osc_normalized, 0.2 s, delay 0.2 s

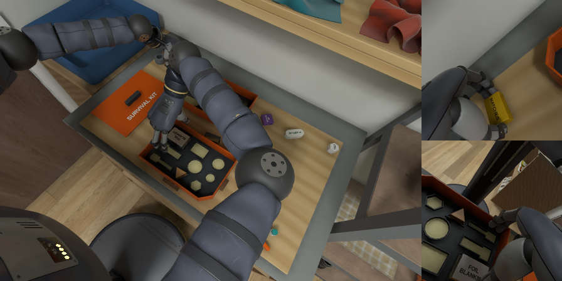R 449 26 105, 4 -2 -100, -100 3 -4, 95, tips 15 -14 122, 24 96 126, 6 96 126, -10 41 64, -22 39 58. L 732 255 38, 0 0 -100, -100 7 0, 46, tips 15 -17 124, 24 -77 125, 6 -78 125, -10 -40 63, -21 -39 56. Base. Camera 254 -207 642, 40 22 -89, 56 -83 4

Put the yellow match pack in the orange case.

[-0.096, -0.247, 0.003, 0.004, 0.008, -0.220, -1.00, 0.000, 0.000, 0.000, 0.000, 0.000, 0.000, 0.000, 0.000, 0.000, 0.000, 0.000, 0.000, -0.001, -0.001, 0.008, -0.092, -0.112, 0.180, -0.001, -0.001, -0.151, 0.35, 0.000, 0.000, 0.000, 0.000, 0.000, 0.000, 0.000, 0.000, 0.000, 0.000, 0.000, -0.007, -0.001, 0.001, -0.007, 0.000, 0.000, 0.000]
